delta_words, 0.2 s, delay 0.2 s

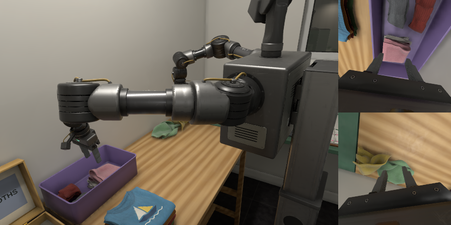R 51 476 1299, 0 100 0, 2 0 -100, 41. L -330 489 769, 11 98 18, -83 -1 56, 60. Base. Camera 662, -2 37 93, 100 4 0

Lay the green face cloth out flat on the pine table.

R left 1 down 7 away 1 ccw 6 close 3 L right 11 up 7 away 9 tipaway 2 tipright 1 close 5
